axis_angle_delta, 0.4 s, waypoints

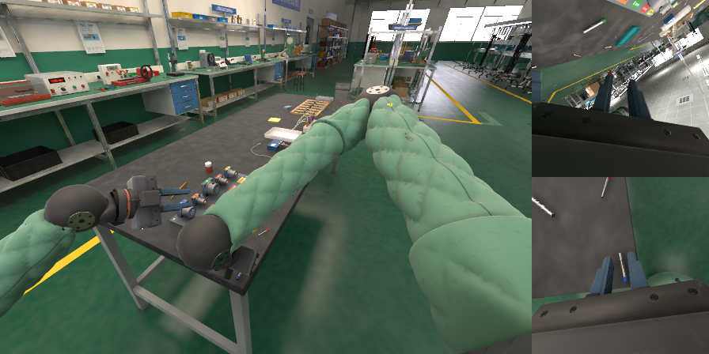R 482 -116 33, 35 -36 -86, -72 -70 0, 23. L 630 -19 150, 31 -87 -37, 69 -6 72, 23. Camera 144 -34 493, 78 -33 -53, -39 -92 0

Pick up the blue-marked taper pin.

right position: 0.5 -0.6 -1.8; rotation: 0.07 0.92 0.37 0.1
left position: -0.1 -0.1 0.1
